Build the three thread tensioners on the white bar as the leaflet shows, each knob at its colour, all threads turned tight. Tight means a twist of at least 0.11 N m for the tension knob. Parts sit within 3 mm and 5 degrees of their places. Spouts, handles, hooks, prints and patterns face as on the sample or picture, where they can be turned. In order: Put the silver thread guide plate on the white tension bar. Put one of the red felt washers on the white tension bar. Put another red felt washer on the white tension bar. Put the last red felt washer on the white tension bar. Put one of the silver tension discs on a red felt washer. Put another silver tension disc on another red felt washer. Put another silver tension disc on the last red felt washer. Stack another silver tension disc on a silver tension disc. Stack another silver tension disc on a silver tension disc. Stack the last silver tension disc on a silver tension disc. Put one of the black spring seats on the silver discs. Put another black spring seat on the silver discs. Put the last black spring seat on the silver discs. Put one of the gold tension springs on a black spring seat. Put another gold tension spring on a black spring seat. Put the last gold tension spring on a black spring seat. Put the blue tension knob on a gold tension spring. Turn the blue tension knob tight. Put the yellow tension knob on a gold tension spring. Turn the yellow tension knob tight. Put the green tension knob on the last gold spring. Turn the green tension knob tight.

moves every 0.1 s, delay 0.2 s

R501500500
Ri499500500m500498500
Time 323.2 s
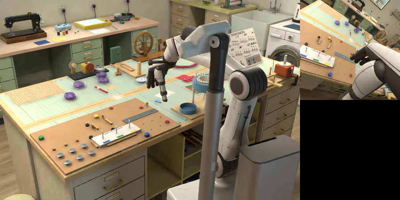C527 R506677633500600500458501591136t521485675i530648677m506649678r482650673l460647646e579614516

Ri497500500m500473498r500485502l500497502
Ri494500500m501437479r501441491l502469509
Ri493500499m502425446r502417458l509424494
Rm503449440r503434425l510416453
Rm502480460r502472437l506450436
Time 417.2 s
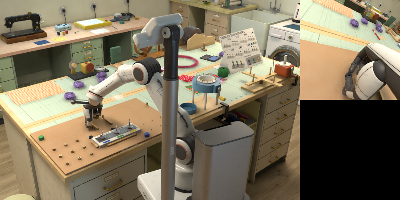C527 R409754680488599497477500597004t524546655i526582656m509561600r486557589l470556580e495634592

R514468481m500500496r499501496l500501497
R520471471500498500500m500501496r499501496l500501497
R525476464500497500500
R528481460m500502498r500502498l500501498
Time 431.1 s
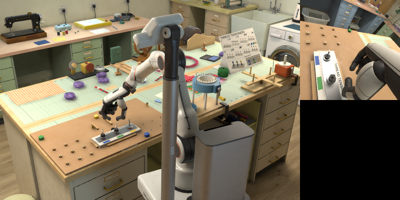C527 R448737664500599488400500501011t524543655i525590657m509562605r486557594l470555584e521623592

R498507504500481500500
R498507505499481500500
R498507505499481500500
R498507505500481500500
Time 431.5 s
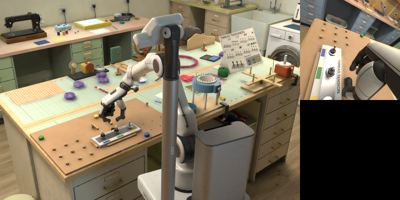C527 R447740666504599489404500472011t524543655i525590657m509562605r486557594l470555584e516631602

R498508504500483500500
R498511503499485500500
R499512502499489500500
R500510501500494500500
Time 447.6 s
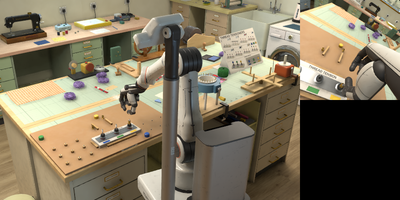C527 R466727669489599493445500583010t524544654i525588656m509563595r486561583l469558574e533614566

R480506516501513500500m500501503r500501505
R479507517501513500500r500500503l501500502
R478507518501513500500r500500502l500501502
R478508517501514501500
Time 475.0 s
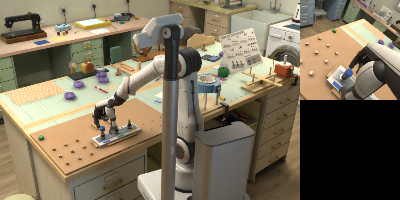C527 R439731637493599490420500560044t522520676i522609676m509562604r486557589l469557581e532613561

Rt501499500i500500501r500500503l500499502
Rt498500500
Rt498500500
R502499499
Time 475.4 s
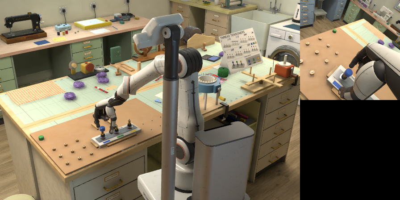C527 R440731637493599490420501560046t523520677i521613678m509562605r486557593l470556584e532613561

R506498497
R510498495
R513498499
R515499503
R518500503
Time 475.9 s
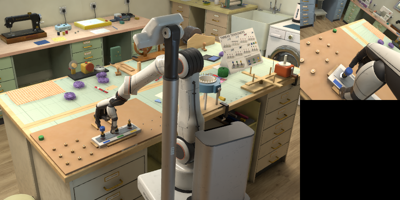C527 R441730636493599490420500560046t522520677i521613678m509562605r486557594l469555585e534613559

R518500498i501494499
R515500491i501494499
R511500485i501494500
R504500482i501495500
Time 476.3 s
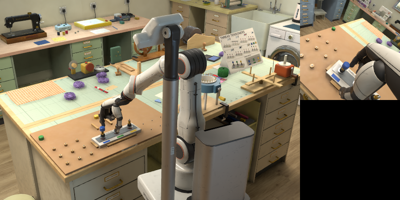C527 R448730637493599490420500560048t521520677i521616678m509562605r486557594l469555585e536613556

R497499482
R491500484
R486500489i501502501
R484500496i501504501
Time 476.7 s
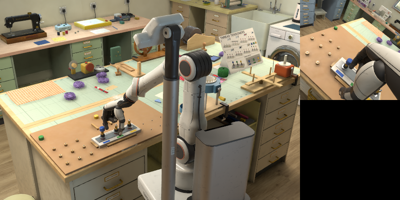C527 R450730630493599490421500561044t521520677i521608677m509562605r486557594l469555585e540612552

R484500503
R487499510i500508500
R492499515i499509500
R498499518i498510500
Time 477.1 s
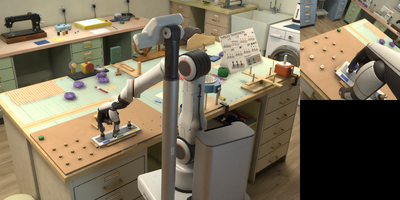C527 R444730628493599490420501560042t522520677i523606678m509562605r486557594l469555585e538612554

R505499519i497507500
R511500515i497502500
R515499511i498498500
R517499505i499496500
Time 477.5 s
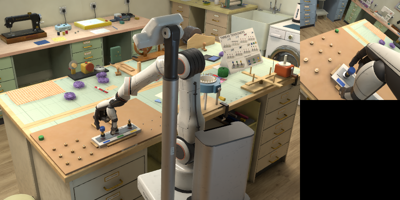C527 R442730634493599489420501559049t522520677i522619678m509562605r486557594l469555585e534613558

R517499498i499495500
R515500491i500494500
R511500486i501494500
R504500483i502494500
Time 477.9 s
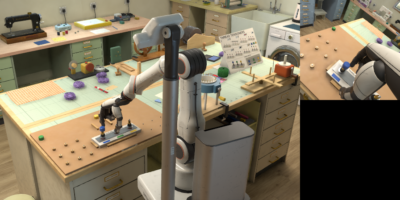C527 R448730637493599490420500560049t521520677i520618678m509562605r486557594l469555585e536613557

R497500482i502495500
R490500484i502498500
R486499490i502501500
R484500496i501503500
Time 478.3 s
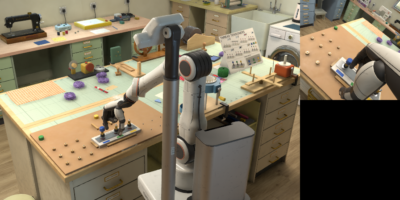C527 R450730630493599490421500561045t521520677i520610678m509562605r486557594l469555585e540612552

R484500502i501505500
R487499510i500507500
R492499515i499509501
R498499519i498510501
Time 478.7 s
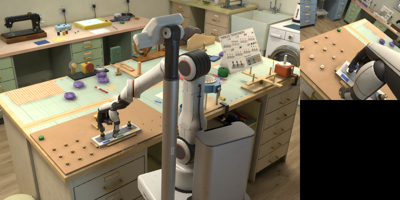C527 R444730628493599490420501560043t522520677i523606677m509562605r486557594l469555585e538612554

R505499519i497508500
R511500515i497502500
R514500510i498498500
R517499505i499495500
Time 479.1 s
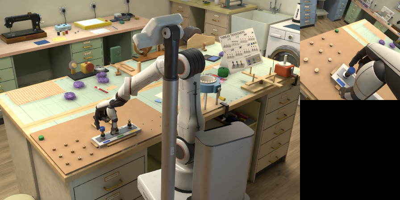C527 R442731634493599489420501559049t522520677i522619678m509562605r486557594l469555585e534613558

R517499499i499494500
R515500491i500493500
R511500485i501494500
R504500483i502494499
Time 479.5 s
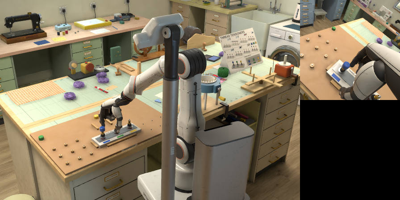C527 R448730637493599490420500560048t521520677i520618678m509562605r486557594l469555585e536613557

R497500483
R490500485i502499500
R486499490
R484500496i501504501
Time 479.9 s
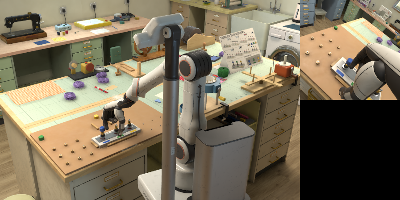C527 R450731630493599490420500561044t521520677i520609677m509562605r486557594l469555585e540612552

R484500502i501506501
R487499509i500508501
R491499515i499509501
R497499519i499509500
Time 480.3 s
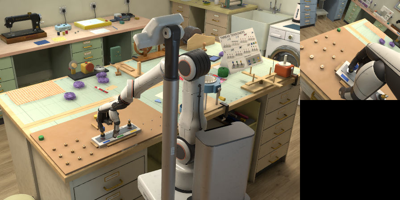C527 R444731628493599490420501560043t522520677i523606678m509562605r486557594l469555585e538612554

R502499520i498507500
R500500516i497501499
R495499510
R496499504i500496500
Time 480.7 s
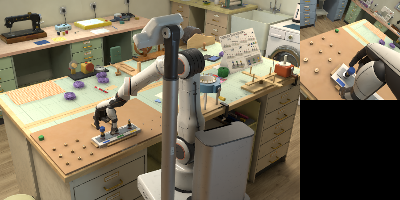C527 R441731633493599489420501559048t521520677i523617678m509562605r486557594l469555585e534613559

R499498501
hold
Ri500499500
R502500499
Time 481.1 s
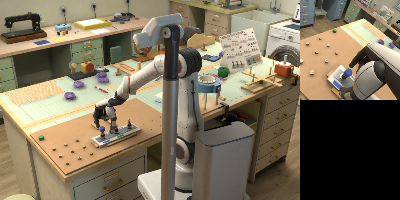C527 R440731637493599489420501560047t521520677i521614678m509562605r486557594l469555585e532613561

R505500497
R509499495
R513499498
R516500503
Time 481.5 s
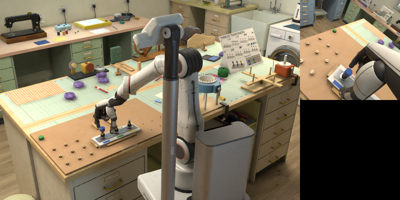C527 R440731637493599490420501560046t522520677i521614678m509562605r486557594l469555585e533613560

R517500503i500496500
R518500498i501494500
R515500491i501493500
R511500485i501492500
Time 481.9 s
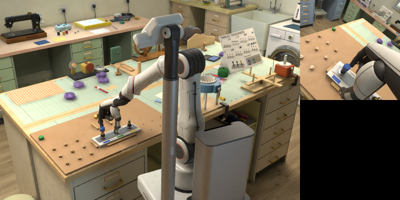C527 R446731637493599490420500560049t522520677i521618678m509562605r486557594l469555585e535613558

R504500482
R497500482
R491500485i502500500
R487500490i501502500
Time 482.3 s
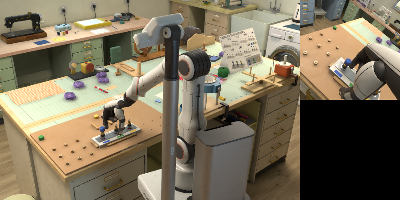C527 R451730632492599490421500561045t521520677i520610678m509562605r486557594l469555585e539612553

R484500496i501504500
R484500502i500506500
R487499510i500507500
R492499515i498509501
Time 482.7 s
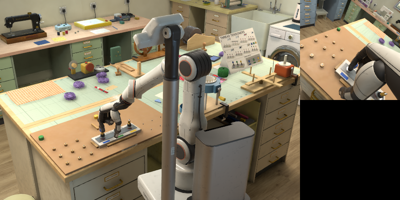C527 R445731627493599490420501560043t522520677i523606678m509562605r486557594l469555585e539612553

R498499519i498509501
R502499520i497507500
R500499515i497502499
R496498510i498499500
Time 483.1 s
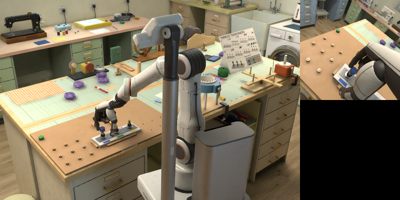C527 R441731631493599489419501559046t522520677i523613678m509562605r486557594l469555585e534613558

R496499504i500497500
Ri501496500
R501499500
hold
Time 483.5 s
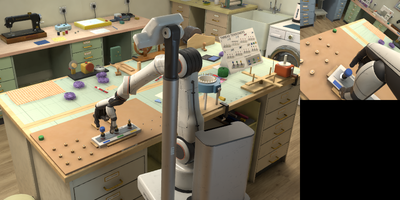C527 R440731637493599489420501560048t521520677i520616678m509562605r486557594l469555585e532613561

Rt500501499i500497495
R500500500500497500500t500505492i500494491
R500501500500493500500t500505491i500495491
R499502501500489500500t500501497i501496491
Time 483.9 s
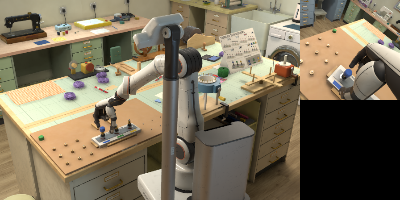C527 R440731637493599490420501560044t522521676i521610674m509562605r486557594l469555585e532613561

R499503502500486500500t500496505i501496491
R498503503500484501500t501500500i501496491
R498504502500483501500t500506489i501496494
R498503502500484500500i501496497
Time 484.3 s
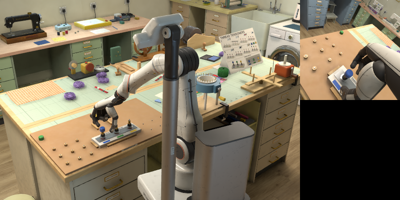C527 R439732638495599489410501544039t522522673i522603661m509562605r486557594l469555585e530614564

R498503501500484500500t500504490i501496499
R498504501499483500500t501504492i500496499
R499504502499484501500i501494499
R499504502499484501500t501503497i501495500
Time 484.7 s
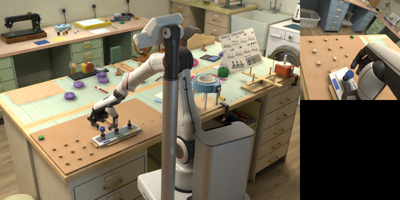C527 R438734638498599488402501519028t522530659i524598657m509562605r486557594l469555585e525615572

R498504501500484500500t501503499i501495500
R498504501500484500500t501503500i500495500
R498503501499485500500t501505500i500495500
R499502501499488500500t501506500i500499500
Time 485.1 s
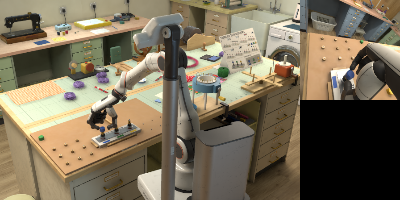C527 R437736639500599488400500497022t523534655i525592656m509562605r486557594l469555585e520618580

R500502501500492500500i500501500
Rt500504500
Rt500504500
R501498499500502500500t500504500
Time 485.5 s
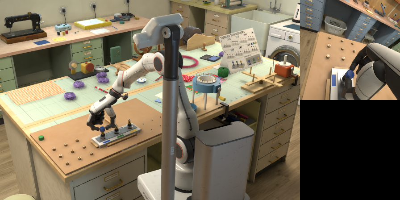C527 R436737640503599488402500478014t524540655i525590657m509562605r486557594l469555585e517621585

R501498499500504500500t500499500i500499500
R501499499500510500500t500502498i500496498m500500499r500500499l501501499
R502499500500517500500t501508496i501491496m500500496r500500496l501501496
R502499499500527500500t501514494i502487494m500500495r500500496
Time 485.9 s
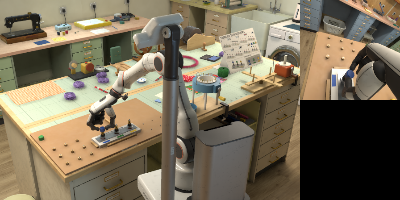C527 R436737640502599488401500483013t524542655i525590657m509562605r486557594l469555585e517621585

R503498499500535501500t502513495i502488495m500500495r500500496l501501496
R503498499501536501500t502514495i502488495m500500495r500500496l501501496
R503498499501533500500m500500496r500500496
R502497499501528500500i502487495m500500496r500501496l500501497
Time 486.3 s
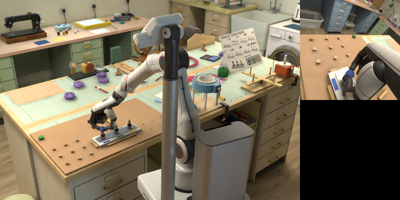C527 R436738640497599487403500525009t524544654i525587655m509562599r486557589l470557580e522617577

R502498499502524500500m500500496r500501496l500501497
R502498499502519499500m500500496r500501496l500501497
R501499499501515499500m500501496r499501496l500501497
R501499499501513500500
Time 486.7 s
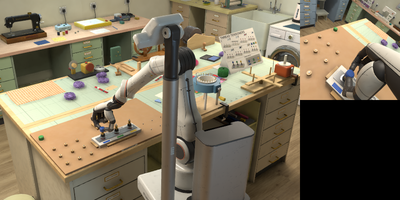C527 R436737640493599489419501558009t524544654i525587656m509562594r486558584l470558576e527614567

R501498499501511500500m500502498r499502498l500501498
R501499499500510500500
R501499499500509500500
R501499499500508499500
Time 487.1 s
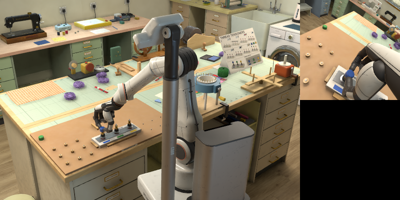C527 R436737640491599491434500575010t524544654i525587656m509564590r486560580l469559573e528614564

R501499499501508499500
R501498499501509500500
R501498499500510500500
R501499499500511499500
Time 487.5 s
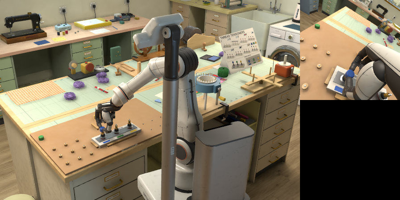C527 R436737639490599493444500583010t523545654i525587656m509564589r485560580l469560572e529614563

R501499499500513499500
R501499498501517499500
R501499498501520499500
R501499498500526500500
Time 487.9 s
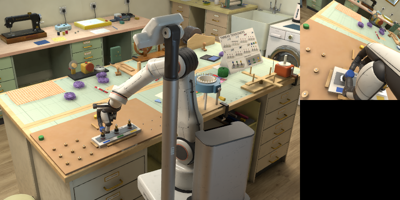C527 R437737639489599494460501592010t523545654i525587656m509564589r485560580l469560572e528613562

R501499498500533500500
R501498498501537499500
R501499498501538498500
R500499498500539499500
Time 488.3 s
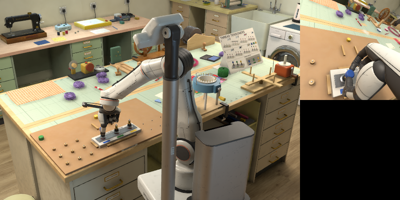C527 R437737639487599499502501600010t523545654i525587656m509564589r485560580l469560572e524614562

R500499498500540499500
R500499498499540499500
R500499498499539499500
R500499498499533499500
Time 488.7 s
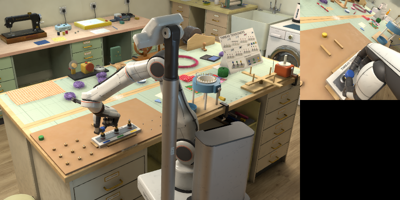C527 R437737639489599507557500582010t523545654i525587656m509564589r485560580l469560572e511618566

R500499499499524499500t504514495r500501499
R501499499499514500500
hold
hold
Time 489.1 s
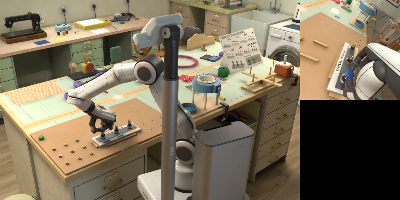C527 R436738638494599511586500551009t522545654i525587656m509564589r486560579l469560572e498624572

R501499500500505500500
R500499499500511500500
R500499499500517500500
R500499499499521500500t506513495
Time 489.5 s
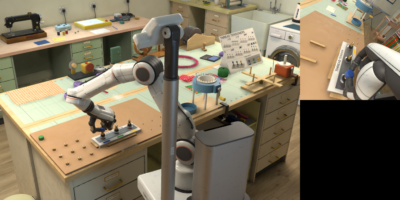C527 R437738638495599511589500545009t522545654i525587656m509564589r486561579l469560572e497625572

R500499500499519500500
R500499500500514500500
R501499500500508500500
hold
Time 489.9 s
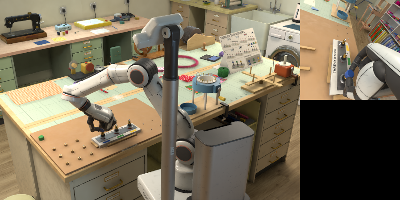C527 R436738638498599512598500520009t522545654i525587656m509564589r486561579l469560572e492630576

hold
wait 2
R501498500500505500500
R500498500500511500500
R500499501500517500500
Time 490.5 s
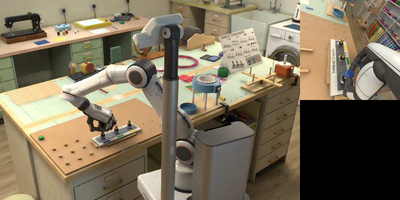C527 R436738638498599512599500516009t522545654i525587656m509564589r486561579l469560572e490631577

R500499501500521500500
R500499501499518500500
R501499501499514501500
R501498501500508501500
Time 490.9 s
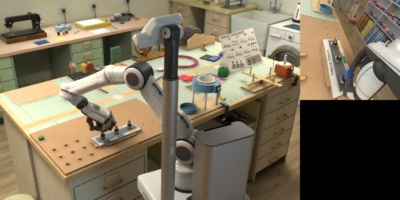C527 R436738638502599513600499494009t522545654i525587656m509564589r486561579l469560572e487635581

Rt508513495
hold
hold
R501499501500506500500
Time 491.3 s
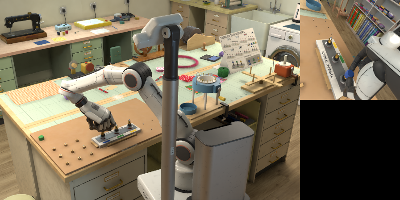C527 R436738638503599512598500482009t521545654i525587656m509564589r486561579l469560572e486637583

R501499501500511500500
R501499502500517500500
R501499501499521501500
R501499501499519501500
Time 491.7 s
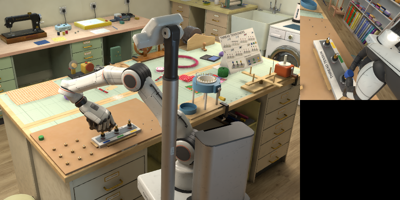C527 R436738638504599512597499474009t523545654i525587656m509564589r486561579l469560572e485638585

R501499501500514500500
R501499500500508500500
hold
hold
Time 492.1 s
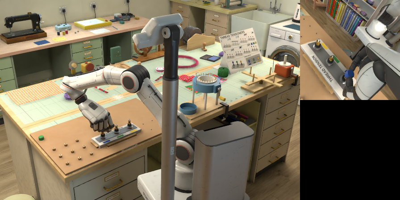C527 R436738638507599511587499451010t523545654i525587656m509564589r486561579l469560572e483642589

Rt504507498i501494497
Rt499500500i500499500
Rt500499500i500501500
Rt501498500i500501500
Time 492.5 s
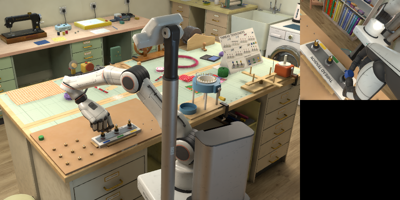C527 R436738638507599510586499449010t523545654i525587656m509564589r486561579l469560572e483642590

R501499500t501498500i500502500
Rt501498500i500502500
Rt500494500i499507500m500499506r500500504l501498504
Rt501496500m500499508r500498505l500498504
